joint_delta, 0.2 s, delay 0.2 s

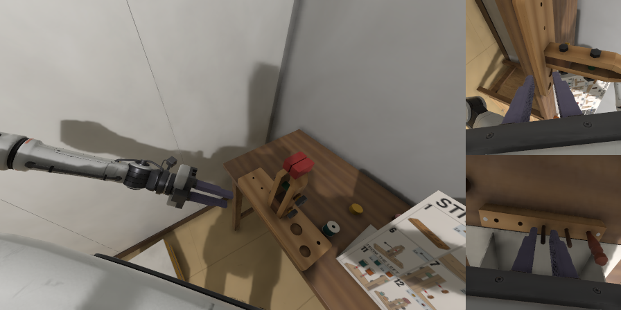R joints 96 77 -118 70 108 -84 33, 358 -557 67, -21 18 -96, -69 -73 2, 22. L joints 93 65 -137 118 13 20 150, 371 103 102, 19 -88 -44, 35 -36 87, 33. Torso joints 393. Base. Head 15 47. Camera 147 21 562, 66 18 -73, 26 -97 0

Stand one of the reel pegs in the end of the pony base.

R503501502502498497501478 B500500500 E500500
